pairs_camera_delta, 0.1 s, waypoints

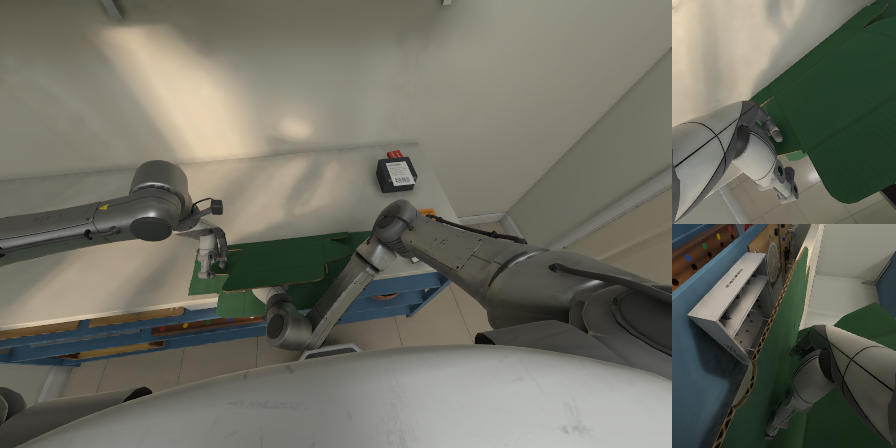R -177 141 716, 17 -41 89, -98 -19 11, 74, tips 9 -11 133, 11 112 134, 6 47 80, -11 43 71. L -280 114 559, 9 98 20, 9 19 -98, 28, tips 15 -20 122, 17 -81 123, 6 -47 81, -11 -44 72. Base. Head -8 56. Camera 1479, 0 -56 -83

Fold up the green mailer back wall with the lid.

R: position x=+1 y=+7 z=+11 rotation rx=-1.3 ry=+0.6 rz=-0.2 grip=-14 thumb thumb_x=+1 thumb_y=+9 thumb_z=+3 index index_x=+22 index_y=-1 index_z=+2 middle middle_x=+0 middle_y=+0 middle_z=+0 ring ring_x=+0 ring_y=+0 ring_z=+0 | L: position x=+1 y=+15 z=+4 rotation rx=+0.6 ry=+0.0 rz=+0.0 grip=-1 thumb thumb_x=+0 thumb_y=+1 thumb_z=+0 index index_x=+0 index_y=+0 index_z=+0 middle middle_x=+0 middle_y=+0 middle_z=+0 ring ring_x=+0 ring_y=+0 ring_z=+0 | base forward=+1 left=+0 turn_left=+0.0 | head pan=+0.0 tilt=-0.2
